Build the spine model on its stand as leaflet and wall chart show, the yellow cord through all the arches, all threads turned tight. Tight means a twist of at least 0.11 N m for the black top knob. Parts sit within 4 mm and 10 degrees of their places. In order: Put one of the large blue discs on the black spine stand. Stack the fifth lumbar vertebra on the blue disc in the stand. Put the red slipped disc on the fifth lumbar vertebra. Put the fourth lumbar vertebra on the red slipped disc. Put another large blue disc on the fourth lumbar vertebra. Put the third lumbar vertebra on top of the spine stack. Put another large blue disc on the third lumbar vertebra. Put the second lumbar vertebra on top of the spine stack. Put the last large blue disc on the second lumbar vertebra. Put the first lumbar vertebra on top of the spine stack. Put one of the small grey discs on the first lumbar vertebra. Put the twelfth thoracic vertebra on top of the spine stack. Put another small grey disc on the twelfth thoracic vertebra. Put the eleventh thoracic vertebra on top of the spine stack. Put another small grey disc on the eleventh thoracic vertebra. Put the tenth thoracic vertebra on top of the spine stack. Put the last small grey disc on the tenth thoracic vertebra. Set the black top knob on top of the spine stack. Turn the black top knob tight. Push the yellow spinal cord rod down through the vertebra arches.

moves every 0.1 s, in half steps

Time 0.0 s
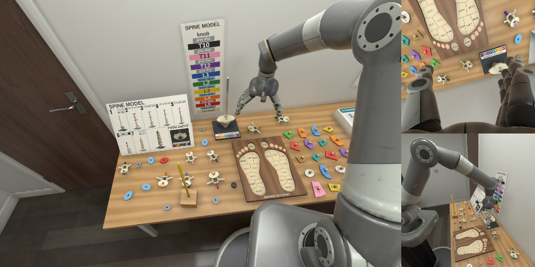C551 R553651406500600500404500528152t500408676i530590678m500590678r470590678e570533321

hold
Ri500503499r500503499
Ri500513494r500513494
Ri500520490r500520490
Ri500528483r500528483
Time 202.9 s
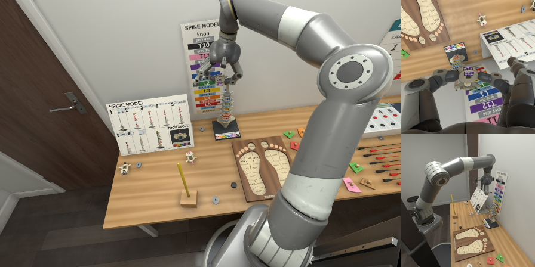C551 R510614416486599502402486513036t500470658i530594676m500529660r470594676e567557326

R529436556500454500500
R532452564500466500500
R535474568500480498500
R531490558
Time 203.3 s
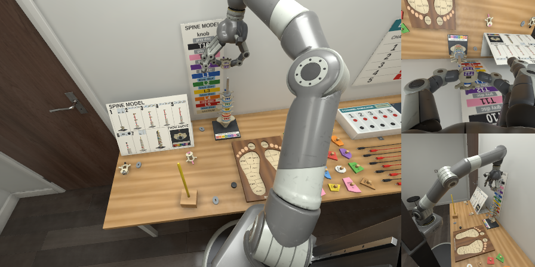C551 R517605429485599499402485491036t500470658i530594676m500529660r470594676e557564338

R520500541
R512502523500500498500
hold
R500500502
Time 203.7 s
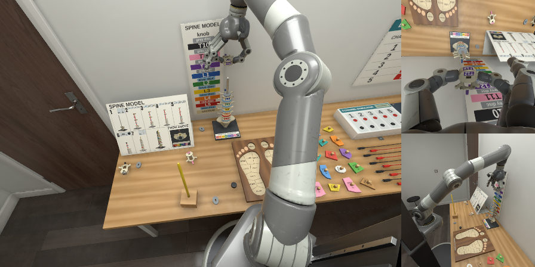C551 R519605433486599499402485490036t500470658i530594676m500529660r470594676e552568343

hold
hold
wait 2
R500500500
R500506498
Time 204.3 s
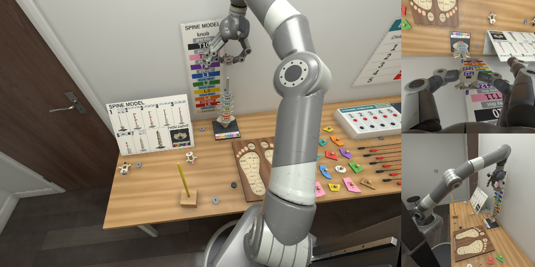C551 R519605433486599499401486491036t500470658i530594676m500529660r470594676e552568343

R499518494502500498500
R501534492
R500548490502500498500e539498488
R501552492
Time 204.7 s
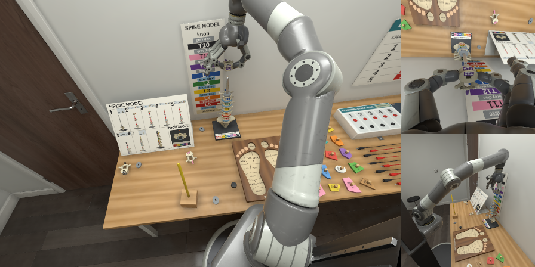C551 R519612432488599500401488490036t500470658i530594676m500529660r470594676e558567341

R501546494
R499532496500500500500
R500520498
R500510500
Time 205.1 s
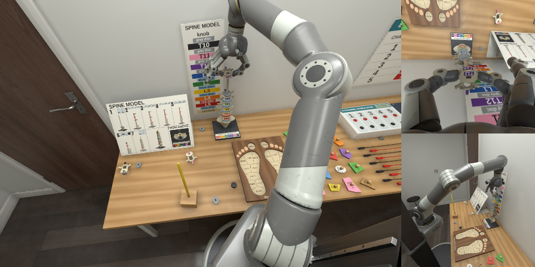C551 R519620431488599500401488491036t500470658i530594676m500529660r470594676e562567340

R500504500
hold
hold
R500512500
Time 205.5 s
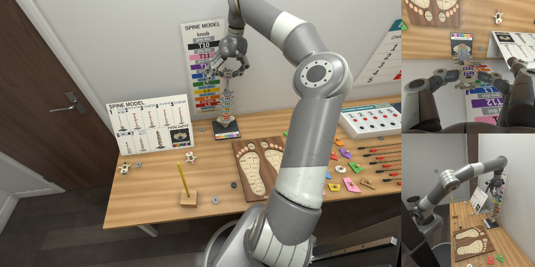C551 R519621431488599500401488491036t500470658i530594676m500529660r470594676e562568340

R500530500
R502556500
R502574500e533520505
R500576500e531524507
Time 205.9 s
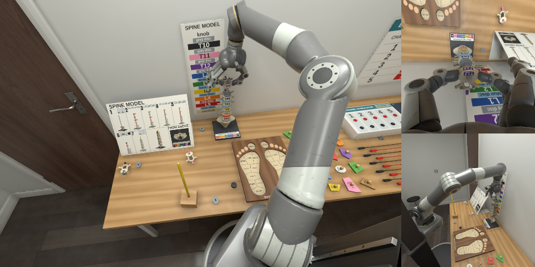C551 R520634431488599500401488491036t500470658i530594676m500529660r470594676e567570341

R500568500e525522506
R500548498
R500528498
R500512498
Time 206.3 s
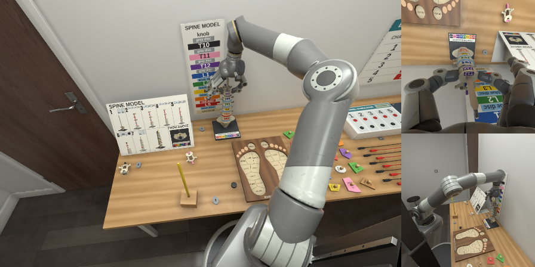C551 R520643431488599500401488491036t500470658i530594676m500529660r470594676e570574342

R500504500
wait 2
Rt500504498m500495498
R498502500t500500501m500499500
Rt500498500m500501500
Rt500497500m500502500
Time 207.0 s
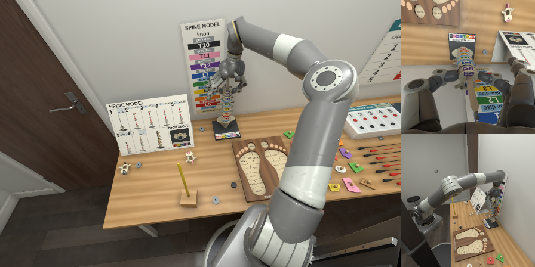C551 R519644431488599500401488491039t500468659i530594676m500531660r470594676e570574342

Rt500496500m500504500
Rt500496500i500502499m500504500r500502499
Ri500506498r500506498
Ri500518491m500501500r500515492
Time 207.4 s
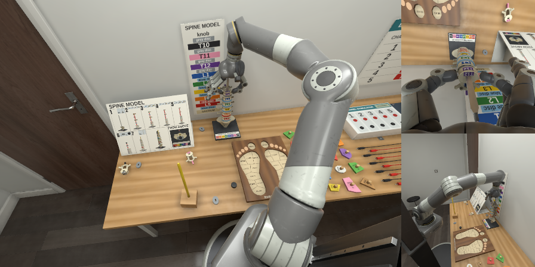C551 R519644431488599500401488491046t500465658i530596675m500534660r470597675e570574342

R500498500i500518490r500517491
R500486500i500516490r500516490
R499472496i500514490r500514490
R491468483500504500500i500511492r500511491
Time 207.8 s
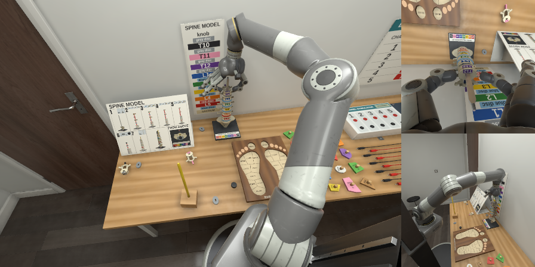C551 R519640430488599500401488491047t500464658i530620661m500535660r470618663e570573341

R478474465500508498500i500507494r500508493
R458488438500510498500r500505496e509468466
R437504417500514498500i500503498e514466459
R425518406500514498500i500504496e506466461
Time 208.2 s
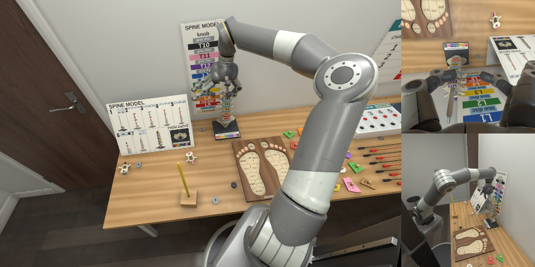C551 R509639416490599501401490500047t500464659i530623659m500535660r470625657e571566334

R415526404500512500500i500503497e495470468
R407530409498508500500i500501499e485478484
R402532416498504500500e476486500
R396536425e466494513
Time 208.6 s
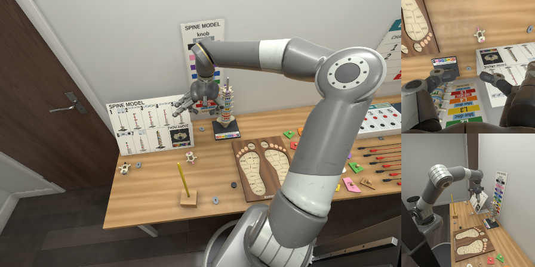C551 R488646396491600502401491506047t500464659i530625657m500535660r470625657e568560330

R390540432498500500500e455502523
R388542440e444510533
R387548448500500500500e437516540
R386554459500502500500e428524545
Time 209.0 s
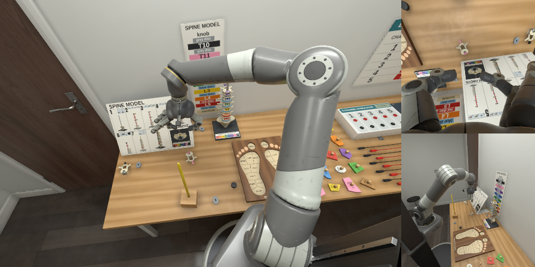C551 R463656384492600501401492507047t500464659i530625657m500535660r470625657e555562337

R386558467500506500500e420532547
R387564475500508502500
R388568483500508502500
R389572489500510502500
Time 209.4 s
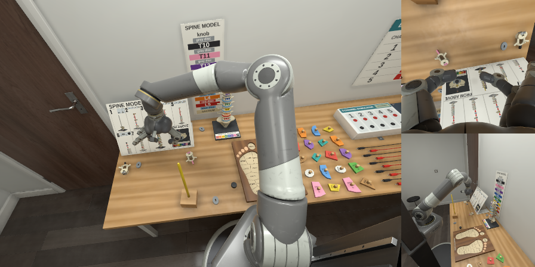C551 R438670378493600501401493513047t500464659i530625657m500535660r470625657e536570347

R387574491502510502500
R388574493502510502500e399566529
R390574494502510502500e398572524
R392576496500508502500
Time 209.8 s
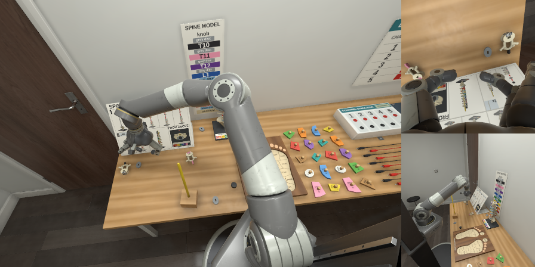C551 R414687376493600501402493521047t500464659i530625657m500535660r470625657e512584353

R398572495500508502500
R417564498502506502500
R437556499502504502500
R462540502502504502500
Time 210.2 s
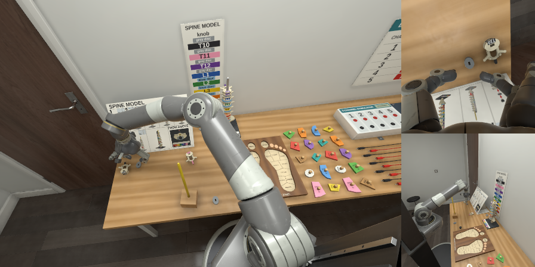C551 R397700375494600501403494525047t500464659i530625657m500535660r470625657e493598352

R482526503
R494514503
hold
hold
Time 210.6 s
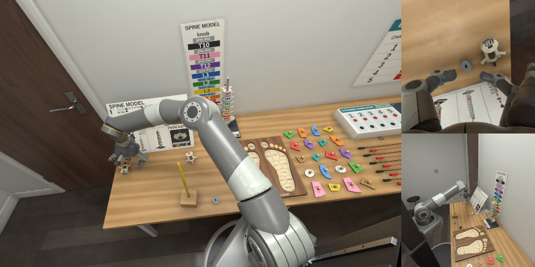C551 R396703375493600502404493526047t500464659i530625657m500535660r470625657e491601352

R500498502
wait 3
R500500502
hold
hold
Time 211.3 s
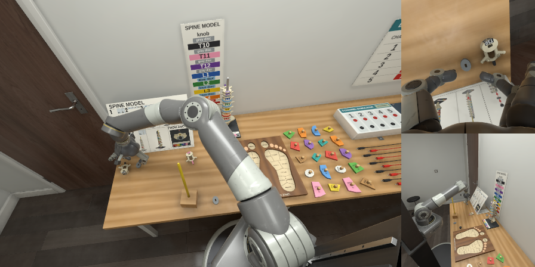C551 R396703376493600502404493526047t500464659i530625657m500535660r470625657e491601352

hold
R500504500500498500500m500499500
R500512502500496500500t500502500i500497502m500496499r500497502
R500524502500494500500t500499500i500500501m500499500r500500499e499518506
R500534500500494500500t500502498i500498502m500496498r500498501e499526508
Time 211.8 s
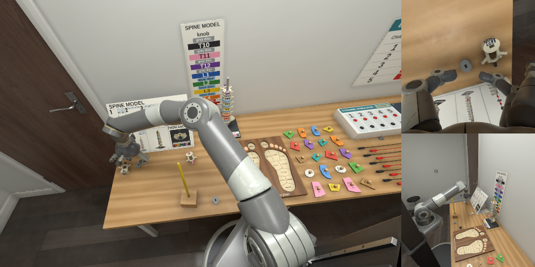C551 R396705376493600502403493523045t500465659i530623658m500532660r470622659e491602352

R502538500500496500500t500501499i500502499m500499500r500502498
R502536500t500501500m500497499r500501500
R500526500t500502500i500501499m500500501
R500516500r500501500
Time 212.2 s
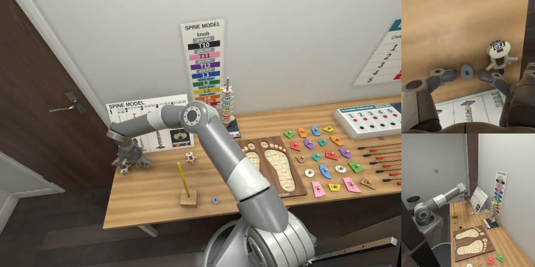C551 R396712376493600501403493521042t500465658i530625657m500531659r470625657e490607353

Rt500501500
R502502500
R500502500
hold
Rt500504500m500496500
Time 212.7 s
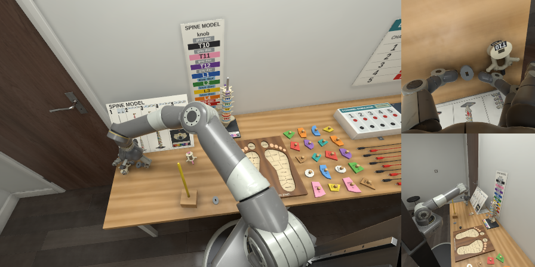C551 R396714376493600502403493521041t500467657i530624657m500531660r470624658e490607353

Rt500512500m500488500
Rm500488500
Rt500510500m500488500
Rt500497500m500499499
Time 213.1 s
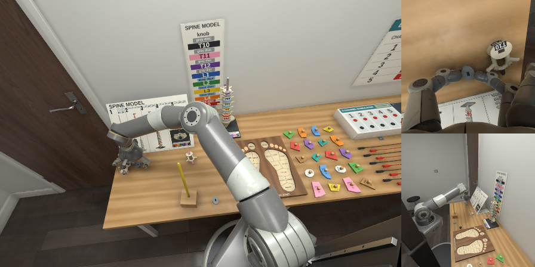C551 R396713376493600502403493521023t500476658i530624657m500522661r470624658e490607353

Rt500497499i500498502m500497497r500499500
Rt500498498i500493506m500495496r500496503
R500498500m500496498r500494505
R500496500t500503499i500492506m500496499r500496503
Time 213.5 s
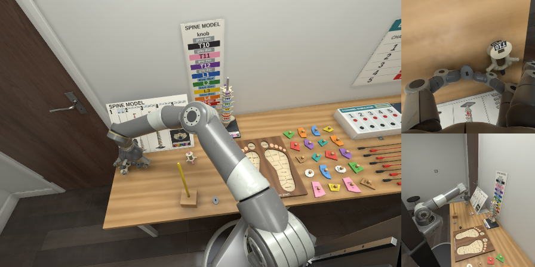C551 R396713376493600502403493521023t500473657i530618662m500519658r470615665e490607353

R500494500i500492506m500497500r500498501
R500494500t500504499i500492506m500497500r500499501
R500494500i500492505m500495499r500499501
Rt500504499i500492505r500499500
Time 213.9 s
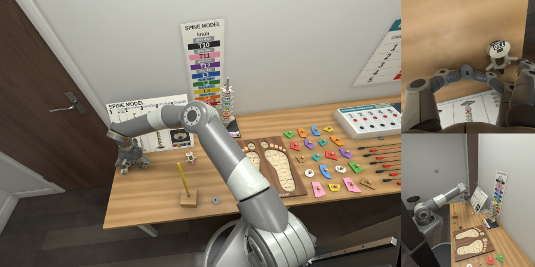C551 R396713376493600502403493521022t500474657i530610668m500519660r470611668e490607353

Ri500492505m500494498r500498501
Ri500492505
R500498500t500504499i500493504r500494503
R500484500
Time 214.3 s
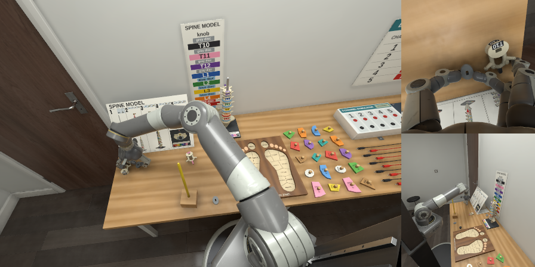C551 R396712376493600501403493521022t500474658i530600674m500519660r470605671e490607353

R502466500r500494504
R504434501500502500500i500498501r500493503
R507406503500506500500e519448491
R517384506500516500500r500498501e529436490
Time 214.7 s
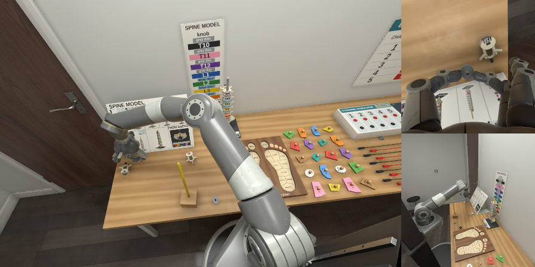C551 R397696376493600502403492525022t500475658i530598675m500519660r470597675e493598352

R532380511500528498500i500499500r500497501e536430486
R553392516498544498500
R572412523498562498500
R591430529498578500500i500498501
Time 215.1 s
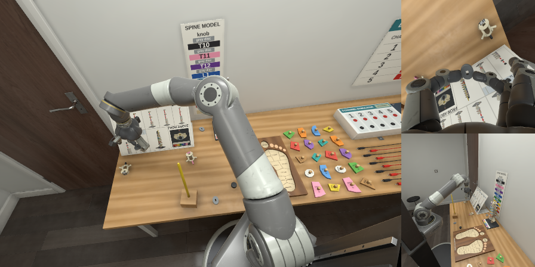C551 R408676380494600504416493553021t500475658i530597675m500519660r470595676e504582349

R604444533500588500500e576436482
R608450534500592498500e572444479
R608450534498592498500
R608450534498592498500
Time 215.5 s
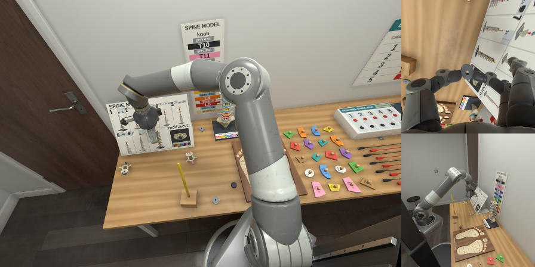C551 R434662388498600507477492597021t500475658i530595676m500519660r470595676e520568344

R610450534498594498500e555450463
R608450534498594498500e551456462
R608450534500592498500e545458461
R608450534500592498500e538462460
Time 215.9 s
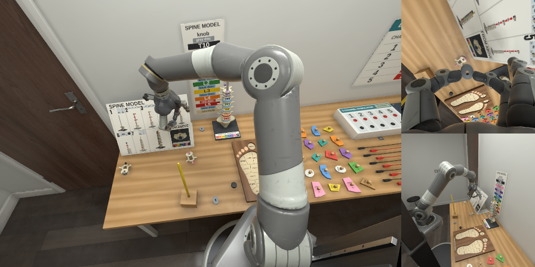C551 R455653394502600507538493592021t500475658i530595676m500519660r470595676e531558335

R608450532500590500500e532466461
R604450531498578498500e529472463
R593450528498560498500e524478470
R579456526500540498500e520484475
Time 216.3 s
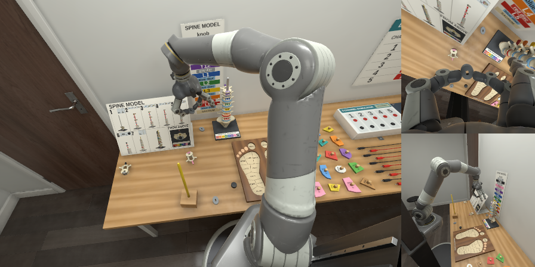C551 R479640401505600504585493553021t500475658i530595676m500519660r470595676e538551327

R566462520500524498500
R545470513
R526482508500502498500
R513492504
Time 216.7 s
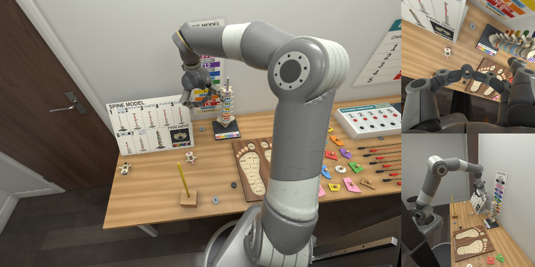C551 R488635404506600503588493546021t500475658i530595676m500519660r470595676e541549323

hold
hold
hold
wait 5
B500500503
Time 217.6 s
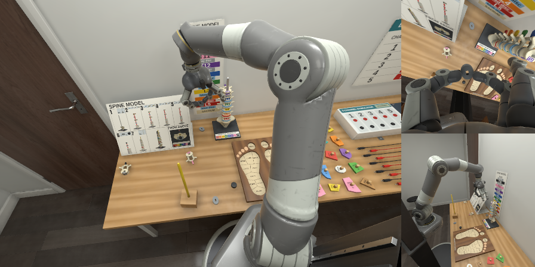C551 R488635404507600503588493546021t500475658i530595676m500519660r470595676e541549323

B500500510
B500500521
R498500498 B500500533
B500500543
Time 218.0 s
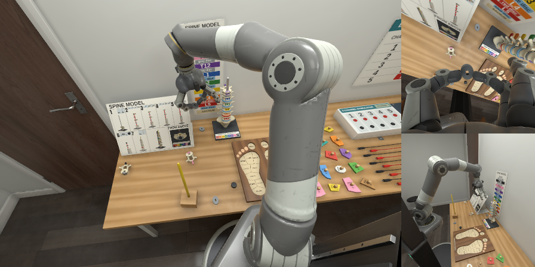C551 R480635400506600503585493552021t500475658i530595676m500519660r470595676e537549323

R498500498 B500500553
R498500498 B500500560
B500500567
B500500572
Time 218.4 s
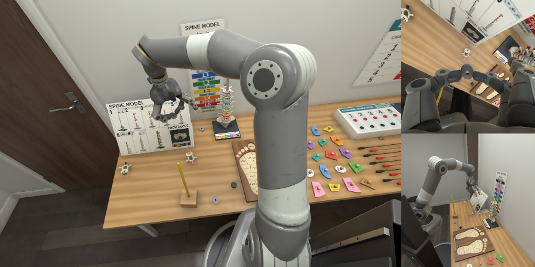C551 R456635386506600505575493566021t500475658i530595676m500519660r470595676e527549320

B500500576
B500500577
B500500577
B500500576
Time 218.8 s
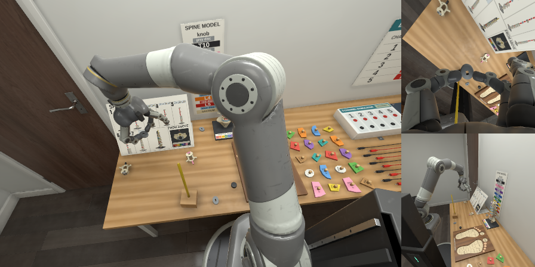C551 R429635361505600506557493582021t500475658i530595676m500519660r470595676e513549313

B500500573
B500500568
B500500561
B500500553
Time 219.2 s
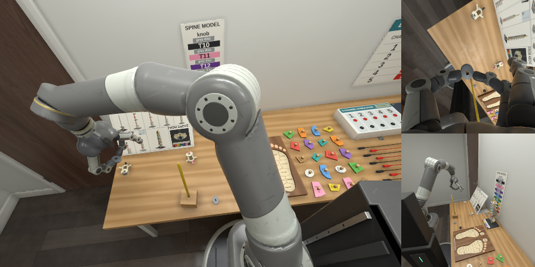C551 R411635334503600507539492592021t500475658i530595677m500519660r470595676e503549305

B500500545
B500500535
R500500502498500502500 B500500524
B500500513
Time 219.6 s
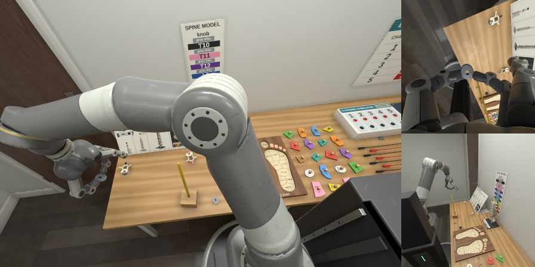C551 R404635318502600507529493596021t500475658i530595677m500519660r470595676e499549300

R503498504 B505500504
B517500499
B532500499
B544500500
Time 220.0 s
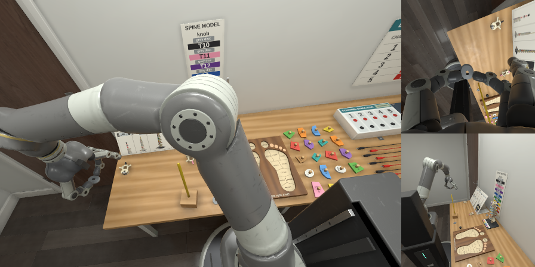C551 R400634318501600507528493596021t500475658i530595677m500519660r470595676e492549299

B547500500
B542500499
B529500500
B513500499
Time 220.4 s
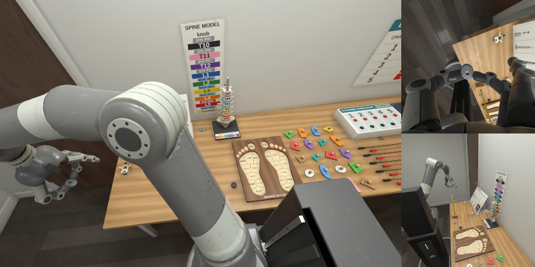C551 R379635315502600506528493596021t500475658i530595677m500519660r470595676e475549297

B502500493
B499500481
R500500502500502500500 B500500467
R498502502 B500500454
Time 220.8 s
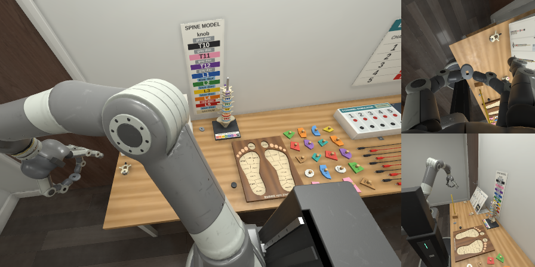C551 R382635323502600507534493594021t500475658i530595677m500519660r470595676e476549300

R501500504 B500500444
B500500436
B500500430
B500500427
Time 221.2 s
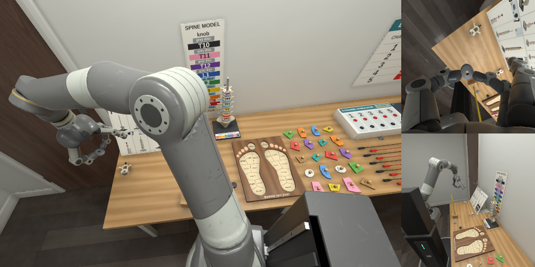C551 R394635345503600506549493587021t500475658i530595677m500519660r470595676e484549308

R502500500 B500500426
B500500428
B500500433
B500500441
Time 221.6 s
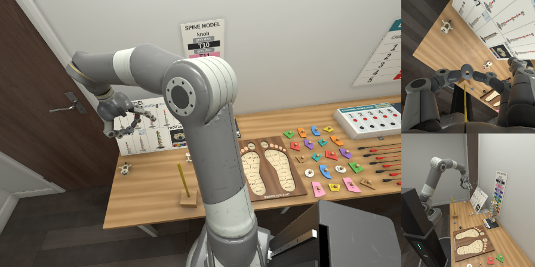C551 R419635374505600505568493573021t500475658i530595677m500519660r470595676e496549315

B500500450
B500500461
B500500473
R498500498 B500500487
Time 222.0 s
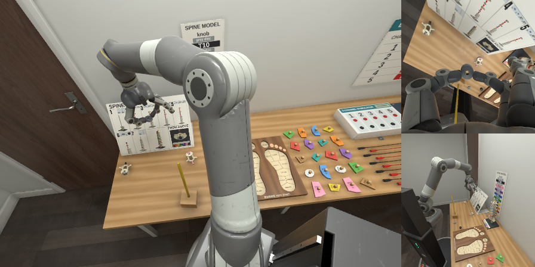C551 R433635385505600504576493564021t500475658i530595677m500519660r470595676e503549318

R495500497
hold
hold
hold
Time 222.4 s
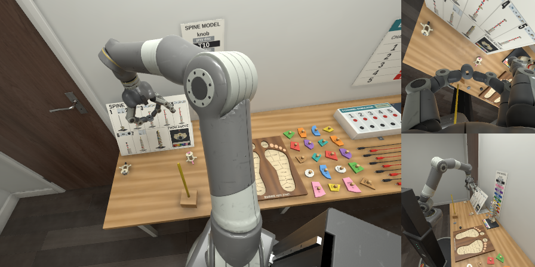C551 R434635386505600504577493563021t500475658i530595677m500519660r470595676e503549318

R509492507500504500500
R522484515500510500500
R539474528500526500500
R551468541500546500500
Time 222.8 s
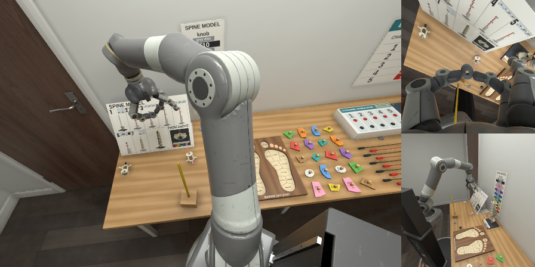C551 R438632388506600504581493558021t500475658i530595677m500519660r470595676e504548317

R563462553500566500500
R572458560500582500500e507510517
R576460559500590500500e507514521
R577466557500590498500e505514521
